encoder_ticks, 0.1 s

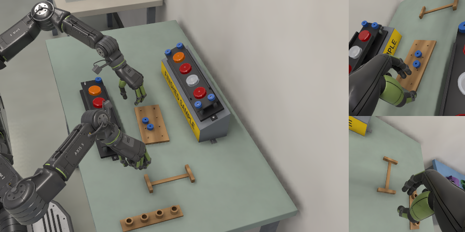R joints 141 67 -121 113 80 -83 65, 463 -353 135, 0 -1 -100, 92 -39 0, 33, tips 15 23 124, 24 71 125, 6 71 125, -10 40 66, -22 39 59. L joints 115 22 -109 83 105 -48 14, 559 -2 85, 0 0 -100, -70 71 0, 37, tips 15 -21 124, 24 -73 125, 6 -73 126, -10 -40 66, -21 -39 59. Torso joints 300. Base. Camera 211 -1257 1261, 28 66 -70, 94 -35 5
3651,2813,677,3335,2955,1101,2784,33,15,23,124,24,71,125,6,71,125,-10,40,66,-22,39,59,3355,2293,813,2989,3247,1497,2211,37,15,-21,124,24,-73,125,6,-73,126,-10,-40,66,-21,-39,59,300,0,0,2048

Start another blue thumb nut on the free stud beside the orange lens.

3651,2813,677,3335,2955,1101,2784,33,14,23,124,24,70,125,6,71,125,-10,40,66,-21,39,59,3379,2237,772,2975,3188,1510,2379,37,15,-21,124,24,-73,125,6,-73,125,-10,-41,66,-21,-39,59,300,0,0,2048
